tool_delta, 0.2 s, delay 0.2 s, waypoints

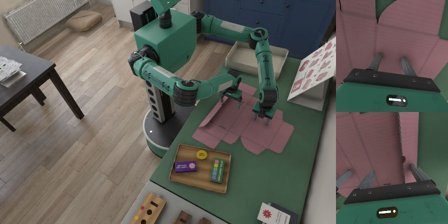R 260 1085 919, 2 100 -2, -79 3 61, 102. L 418 1120 802, 0 100 -1, 79 0 -61, 59. Base. Camera 1135, -8 77 63, 99 11 0

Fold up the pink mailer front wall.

R500494505502500500499 L500496511501500502502 B500500500
